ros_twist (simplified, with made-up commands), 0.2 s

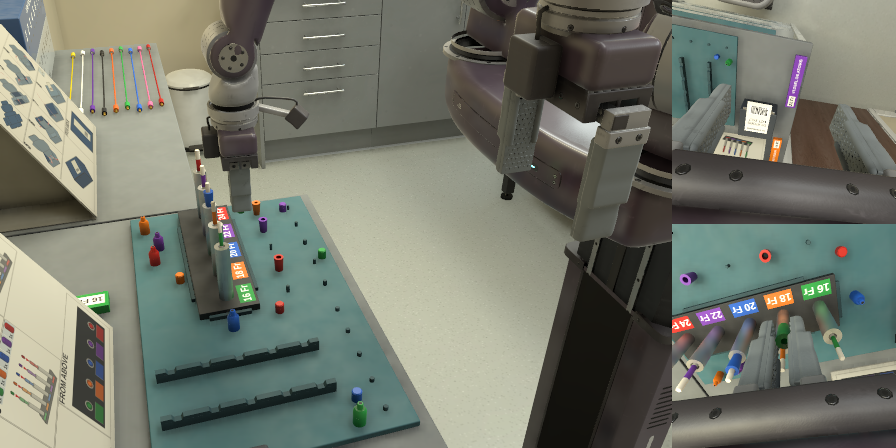R 436 -195 159, 0 -1 -100, 7 100 -1, 14. L 269 275 406, 0 1 -100, 0 100 1, 94. Base. Camera 556 636 644, -26 -80 -54, -95 30 1

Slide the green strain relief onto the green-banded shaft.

right_twist: {linear: {x: 0.110, y: 0.132, z: 0.141}, angular: {x: 0.00, y: 0.00, z: 0.15}}
right_gripper: {position: 0.000}
left_twist: {linear: {x: 0.000, y: 0.000, z: 0.000}, angular: {x: 0.00, y: 0.00, z: 0.00}}
left_gripper: {position: 0.094}
cmd_vel: {linear: {x: 0.000, y: 0.000}, angular: {z: 0.00}}
